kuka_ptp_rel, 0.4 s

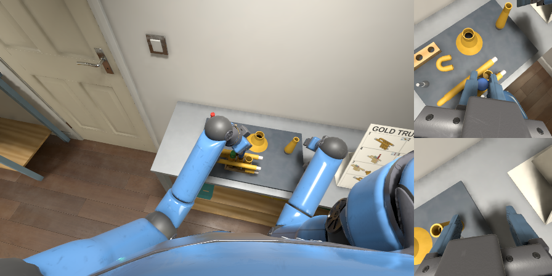R joints 44 -2 115 0 -78 0, 413 -532 129, 42 -40 -82, -69 -72 0, 80. L joints -45 19 106 14 -93 -20, 432 -212 222, 20 -54 -82, -94 -35 0, 21. Torso joints 719. Base. Camera 99 -12 831, 53 -9 -84, -16 -99 0

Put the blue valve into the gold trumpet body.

L: PTP_REL {A1 0.16, A2 -0.58, A3 -0.21, A4 0.45, A5 1.06, A6 -0.17}
L: GRIP(14.8)
